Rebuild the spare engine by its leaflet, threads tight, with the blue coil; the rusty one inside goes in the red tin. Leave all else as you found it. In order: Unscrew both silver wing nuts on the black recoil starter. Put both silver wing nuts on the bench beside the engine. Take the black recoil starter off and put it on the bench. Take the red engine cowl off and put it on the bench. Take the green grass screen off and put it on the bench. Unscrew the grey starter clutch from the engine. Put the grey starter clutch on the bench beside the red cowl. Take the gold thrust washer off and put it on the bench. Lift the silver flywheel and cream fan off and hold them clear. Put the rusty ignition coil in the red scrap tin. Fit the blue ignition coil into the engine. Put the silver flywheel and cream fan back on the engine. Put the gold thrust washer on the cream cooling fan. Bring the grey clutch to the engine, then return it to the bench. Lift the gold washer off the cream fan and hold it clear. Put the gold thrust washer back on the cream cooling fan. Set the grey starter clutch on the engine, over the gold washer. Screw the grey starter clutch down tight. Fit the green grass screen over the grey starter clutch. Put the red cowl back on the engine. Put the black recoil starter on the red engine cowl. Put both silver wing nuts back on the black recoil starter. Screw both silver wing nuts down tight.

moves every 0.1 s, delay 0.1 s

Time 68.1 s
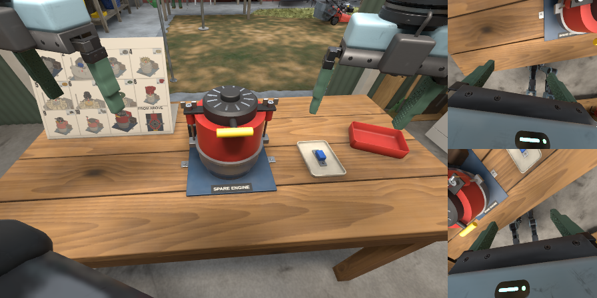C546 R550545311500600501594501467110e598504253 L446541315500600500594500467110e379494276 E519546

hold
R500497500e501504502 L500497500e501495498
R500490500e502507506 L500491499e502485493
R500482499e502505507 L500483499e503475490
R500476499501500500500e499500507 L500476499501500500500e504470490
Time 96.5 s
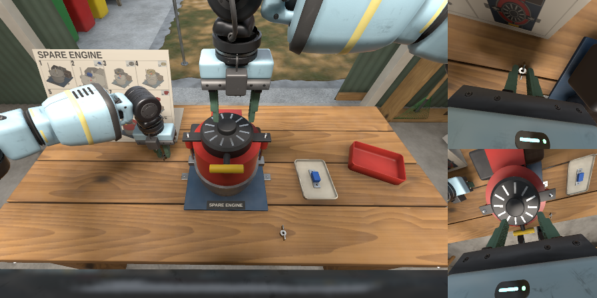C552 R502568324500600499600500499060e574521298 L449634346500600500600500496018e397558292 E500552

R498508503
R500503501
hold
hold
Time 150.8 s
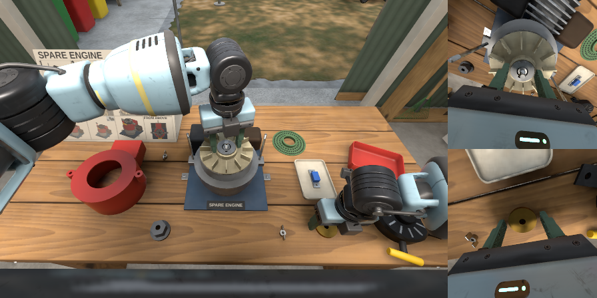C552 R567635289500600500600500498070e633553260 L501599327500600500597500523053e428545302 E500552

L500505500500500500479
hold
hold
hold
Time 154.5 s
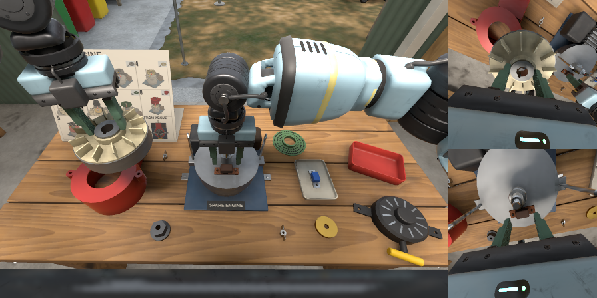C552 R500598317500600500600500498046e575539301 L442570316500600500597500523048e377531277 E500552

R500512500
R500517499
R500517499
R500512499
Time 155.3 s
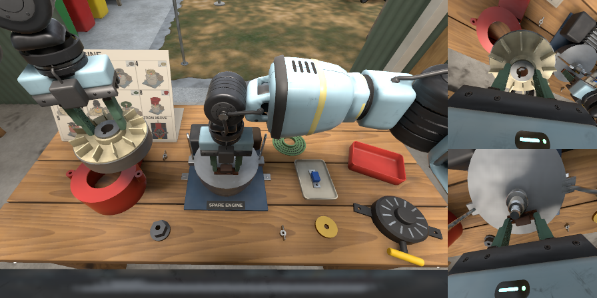C552 R500606317500600500600500498046e575544301 L442570316500600500597500523048e377531277 E500552

hold
hold
hold
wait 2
R500497499
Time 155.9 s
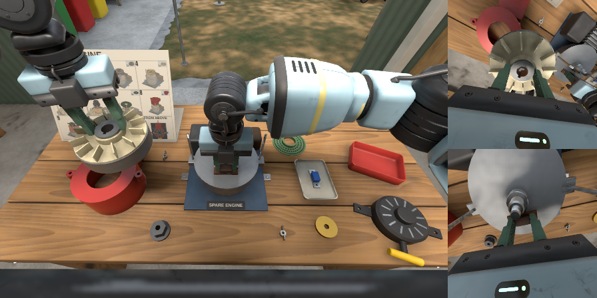C552 R500606317500600500600500498031e575544301 L442570316500600500597500523048e377531277 E500552

R501493499
R501485500
R501475500
R504463501
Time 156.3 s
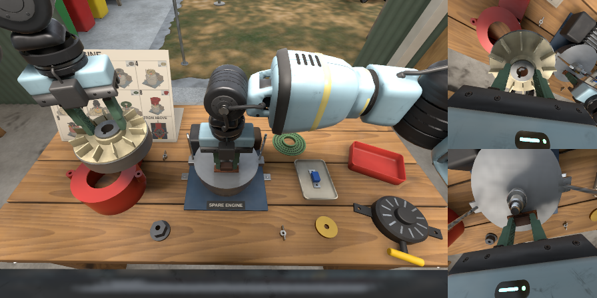C552 R500600317500600500600500498031e575541301 L442570316500600500597500523048e377531277 E500552

R509456502500501500500
R520455503500502500500
R532460505500503500500e527476491
R544470506500505500500
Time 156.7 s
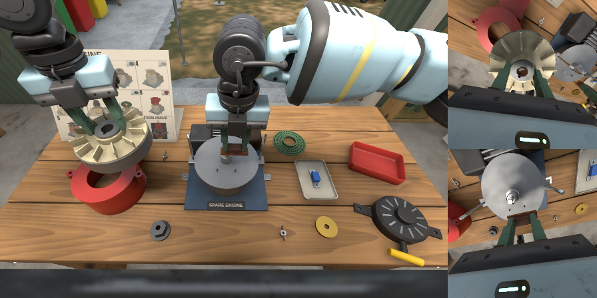C552 R509582319500600500600500496031e583531298 L442570316500600500597500523048e377531277 E500552

R552479508500506500500
R557490508499506500500 L500498499
R558498509499506499500
R557508508500506499500
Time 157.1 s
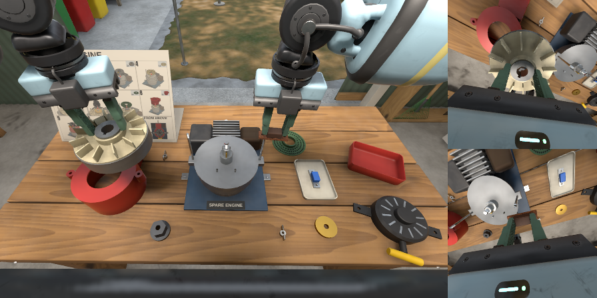C552 R532576322500600500599500487031e602530291 L442570316500600500597500523048e377531277 E500552

R556515508500505500500
R555522508500505500500e536511475
R554526508500505499500e533511474
R553527508500505499500e528511475
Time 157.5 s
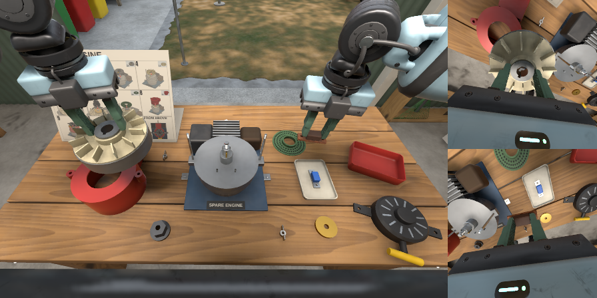C552 R553584325500600500598500480031e615534282 L442570316500600500597500523048e377531277 E500552

R553527507500506500500
R553527508500506500500
R553528507500505500500
R553526508500505500500
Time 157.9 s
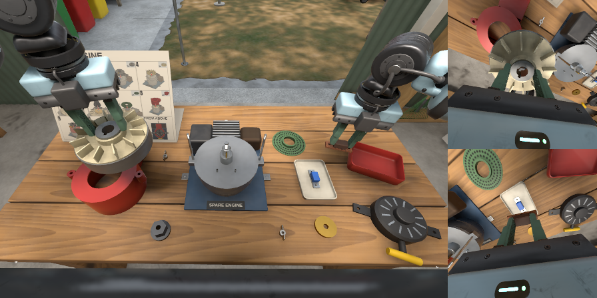C552 R579598330500600499596500471031e628541270 L442571316500600500597500523048e377531277 E500552

R553526508501506499500
R553527507501506499500
R553527507500505500500
R552527508500505500500
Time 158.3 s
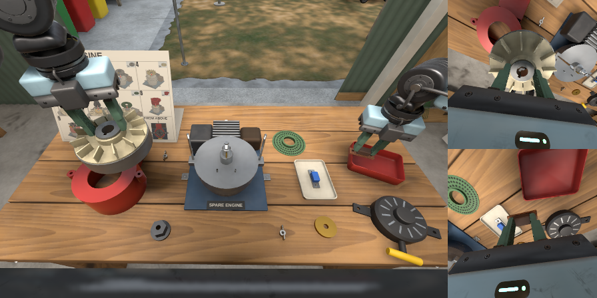C552 R603610333500600500593500463031e632546263 L442571316500600500597500523048e377531277 E500552

R549527507500505500500
R539530505500504499500e500506500
R527531504501503499500
R513528502
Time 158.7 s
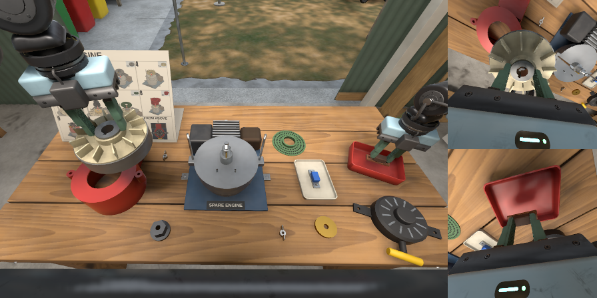C552 R620622335500600500590500457031e633549262 L442570316500600500597500523048e377531277 E500552

R504524501
R500518500
R500510499
R500505499
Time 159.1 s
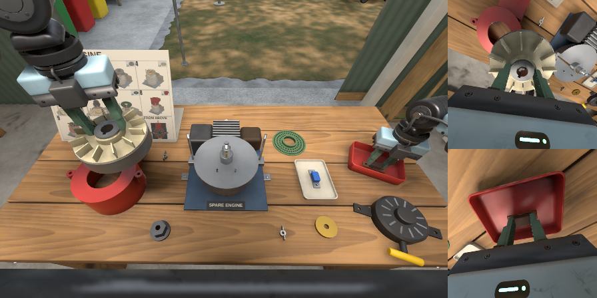C552 R621630336500600500590500457031e632552263 L442570316500600500597500523048e377531277 E500552

hold
hold
hold
R500500500
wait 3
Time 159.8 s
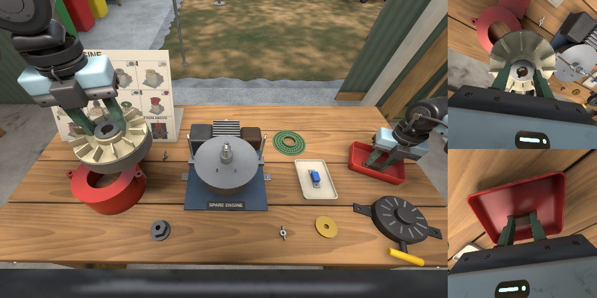C552 R621630336500600500590500457031e632552263 L442570316500600500597500523048e377531277 E500552

R500500500500500500515
hold
hold
hold
R500498499
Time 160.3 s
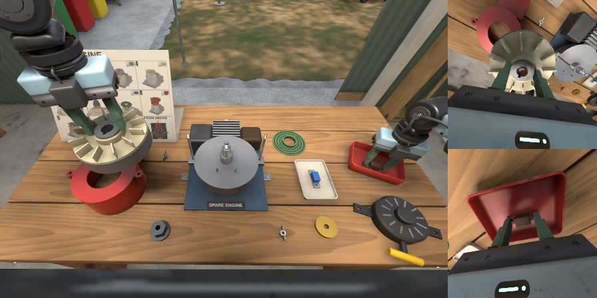C552 R621630336500600500590500457046e632552263 L442570316500600500597500523048e377531277 E500552

R500494499
R496487499500503500500
R487480497500508500500
R476478494500516500500
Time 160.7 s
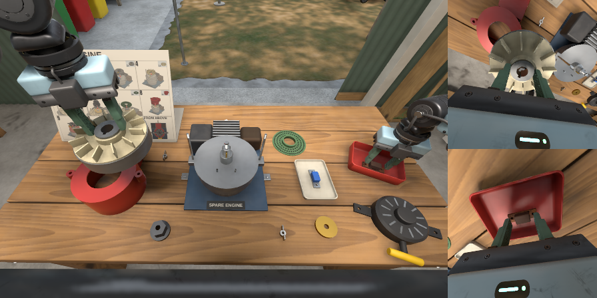C552 R620626336500600500589500454046e632550262 L442570316500600500597500523048e377531277 E500552

R461483491500525500500
R450488489500532500500
R445491487500536500500
R443492487500537500500e493497511
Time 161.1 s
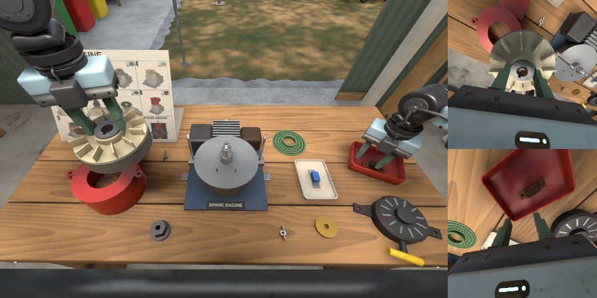C552 R605620332500600500569500428046e633549262 L442570316500600500597500523048e377531277 E500552

R443492487500538500500e490497515
R447493488500536500500e488499517
R454499489500531500500
R466504492500523500500
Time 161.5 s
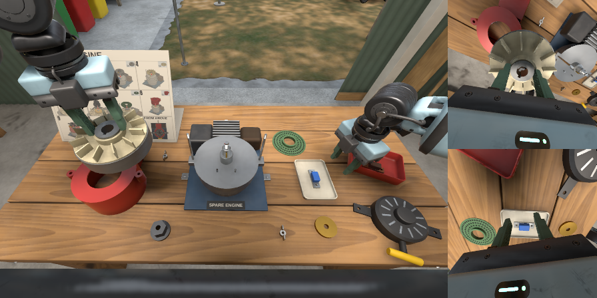C552 R578616326500600500517500401046e627548270 L442570316500600500597500523048e377531277 E500552

R481508495500513500500
R492509497500506501500
R498506499
hold
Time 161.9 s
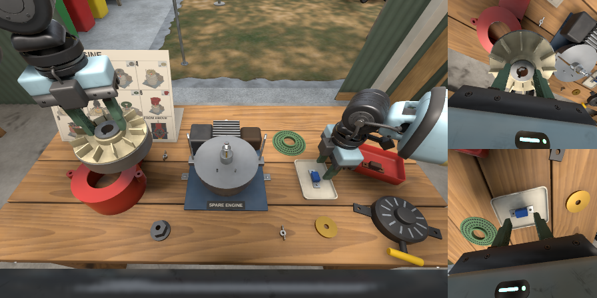C552 R570619324500600500499500400046e625550272 L442570316500600500597500523048e377531277 E500552

hold
hold
hold
R500506501
R499511501
